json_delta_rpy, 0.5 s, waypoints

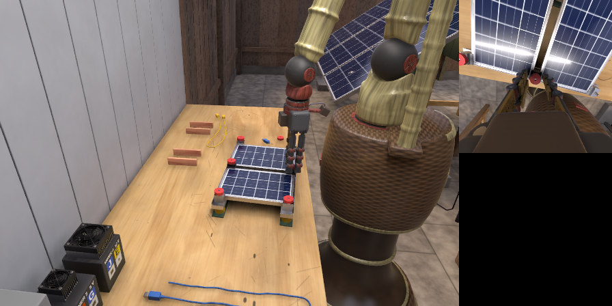R 271 246 85, 0 0 -100, 46 -89 0, 35. Base. Camera 136 1117 584, 32 -82 -47, -93 -36 -1

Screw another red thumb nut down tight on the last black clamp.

{"arm": {"position": {"x": -0.3, "y": 0.1, "z": -0.5}, "rotation": {"roll": 0.1, "pitch": 0.2, "yaw": 68.2}}, "base": {"forward": 0.2, "left": 0.2, "turn_left": 0.0}}
